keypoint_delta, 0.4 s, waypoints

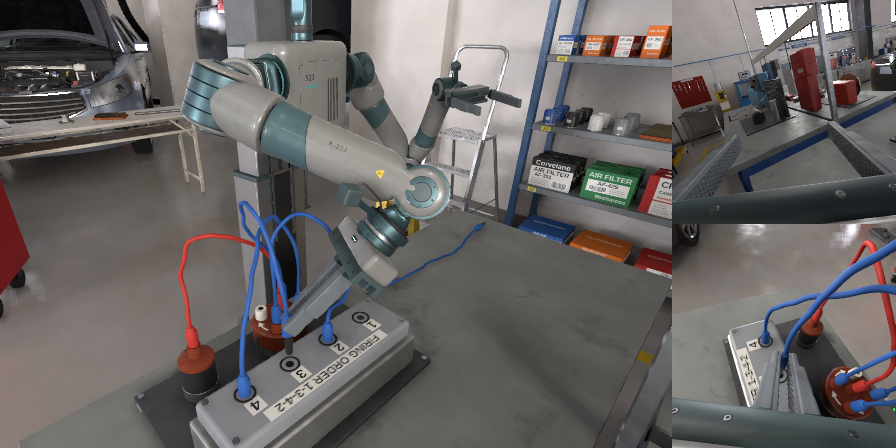R -61 381 461, -68 71 -17, -24 0 97, 10. L 461 194 1172, 35 7 -93, -93 10 -35, 128. Base. Camera 573, 0 44 90, 100 -1 0

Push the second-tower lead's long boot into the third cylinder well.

R500510500496499509501499490 L500500500500500500500500500 B500500500
